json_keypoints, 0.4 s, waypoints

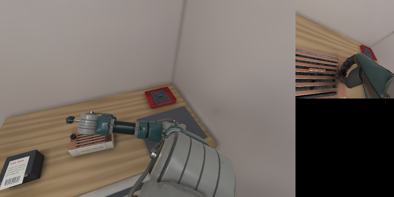R 453 -351 82, 1 0 -100, 26 -97 0, 19, tips 15 31 124, 24 63 125, 6 65 125, -10 43 56, -22 42 51. Base. Head -64 44. Camera 88 -78 692, 31 -65 -69, -90 -43 0
{"arm": {"points": [452.6, -350.6, 201.6, 448.4, -332.3, 81.6, 458.4, -369.5, 81.7], "thumb": [14.8, 30.6, 124.2], "index": [24.0, 63.4, 125.1], "middle": [6.0, 65.0, 125.4], "ring": [-9.8, 42.9, 56.1], "little": [-21.9, 42.2, 51.0]}, "base": [0.0, 0.0, 0.000], "head": [-1.125, 0.764]}

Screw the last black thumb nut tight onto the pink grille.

{"arm": {"points": [452.6, -351.0, 203.2, 445.0, -333.6, 83.0, 459.6, -371.1, 83.4], "thumb": [14.9, 29.6, 124.2], "index": [24.0, 64.3, 125.0], "middle": [6.0, 66.1, 125.5], "ring": [-9.9, 43.1, 56.1], "little": [-21.4, 41.4, 51.6]}, "base": [-0.1, 0.0, 0.000]}
